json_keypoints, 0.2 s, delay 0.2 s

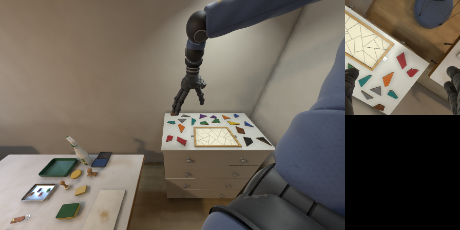R 554 -411 330, 0 0 -100, 0 100 0, 152, tips 0 -92 177, 15 90 178, -15 90 178. Base. Head -31 35. Camera 133 -56 657, 70 -41 -58, -51 -86 0
{"arm": {"points": [554.3, -410.9, 450.4, 553.8, -496.8, 330.3, 553.8, -324.5, 330.5], "thumb": [0.0, -91.8, 176.7], "index": [15.2, 90.1, 178.2], "middle": [-15.2, 90.1, 178.2]}, "base": [0.0, 0.0, 0.000], "head": [-0.533, 0.610]}

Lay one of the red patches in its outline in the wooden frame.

{"arm": {"points": [552.6, -409.6, 451.3, 552.4, -495.7, 331.2, 552.4, -323.4, 331.4]}, "base": [10.0, -16.1, 0.030]}
